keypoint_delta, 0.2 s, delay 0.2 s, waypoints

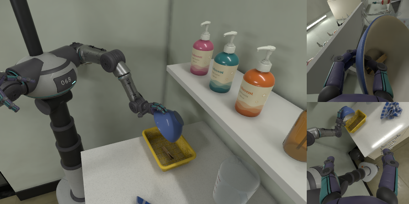R -366 309 463, 71 68 18, -12 37 -92, 83, tips 0 -50 96, 8 49 97, -8 49 97. L 57 463 586, 66 -30 -68, 32 94 -10, 0, tips 0 7 94, 8 -2 96, -8 0 95. Camera 658, 2 58 82, 100 -3 0

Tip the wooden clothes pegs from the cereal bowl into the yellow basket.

R500500500 L475559494466441499449453493t500481489i500518488m500521482
